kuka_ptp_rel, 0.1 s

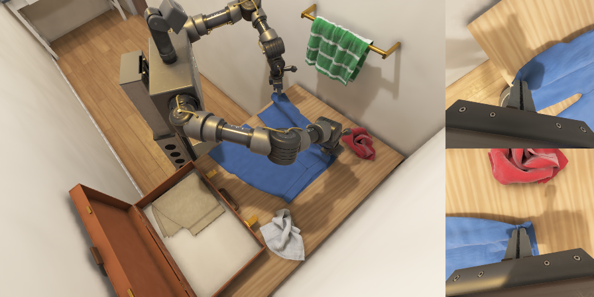R joints 95 36 -122 71 -46 7 -80, 680 -357 850, 29 11 -95, 49 -87 5, 3. L joints 100 6 -115 93 -61 2 -18, 541 41 883, 13 -8 -99, -27 -96 4, 3. Torso joints 713. Base. Camera 226 -835 1927, -4 50 -87, 98 -16 -14

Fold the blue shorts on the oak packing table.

R: PTP_REL {A1 0.30, A2 0.43, A3 0.04, A4 0.66, A5 -0.18, A6 -0.18, A7 0.06}
R: GRIP(2.0)
L: PTP_REL {A1 0.39, A2 -0.49, A3 0.21, A4 0.14, A5 -0.63, A6 0.53, A7 0.59}
L: GRIP(1.1)
